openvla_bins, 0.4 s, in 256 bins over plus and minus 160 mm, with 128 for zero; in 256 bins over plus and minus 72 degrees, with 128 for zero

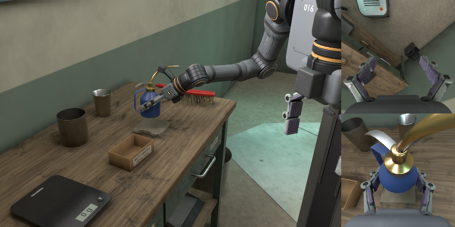R -86 -36 1200, -77 43 47, 35 -32 88, 75. L 224 59 487, 1 90 44, 31 42 -85, 106. Camera 599, 0 -90 -44

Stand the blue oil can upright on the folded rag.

129 153 139 132 126 126 158 128 128 128 128 128 128 255
